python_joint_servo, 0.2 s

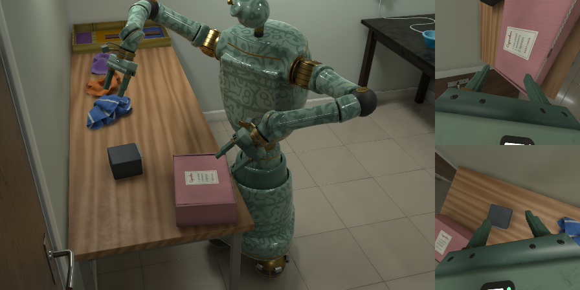R joints 144 43 -126 95 -103 75 28, 611 -271 308, 51 -2 -86, -3 -100 1, 74. L joints 121 65 -118 113 -98 36 -97, 561 228 189, 54 -51 -67, -48 47 -74, 74. Torso joints 281. Base. Camera 1533 983 1083, -64 -53 -56, -64 77 1
right.servo_j([2.506, 0.742, -2.200, 1.654, -1.806, 1.307, 0.487])
right.gripper.move(0.074)
left.servo_j([2.106, 1.141, -2.051, 1.975, -1.703, 0.635, -1.685])
left.gripper.move(0.074)
torso.move(0.281)
base.move(0.000, 0.000, 0.000)

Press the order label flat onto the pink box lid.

left.servo_j([2.122, 1.188, -2.016, 1.903, -1.551, 0.713, -1.910])
